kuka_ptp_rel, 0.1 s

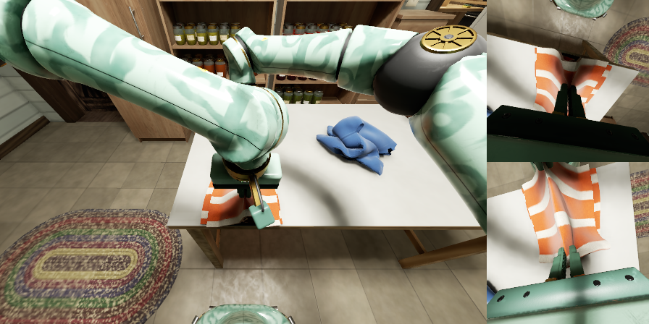R joints 119 0 -109 59 -90 110 -162, 543 2 119, -26 0 -97, -1 100 0, 9. L joints 131 10 -104 120 125 -86 131, 386 -3 115, 17 0 -99, 0 100 0, 4. Torso joints 218. Base. Head 0 49. Camera 199 0 428, 66 0 -75, 0 -100 0

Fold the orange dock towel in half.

R: PTP_REL {A1 1.12, A2 -0.99, A3 -0.55, A4 -2.57, A5 0.26, A6 2.40, A7 -2.68}
R: GRIP(4.7)
L: PTP_REL {A1 1.06, A2 0.49, A3 0.93, A4 -1.03, A5 2.22, A6 -1.21, A7 -1.13}
L: GRIP(0.0)
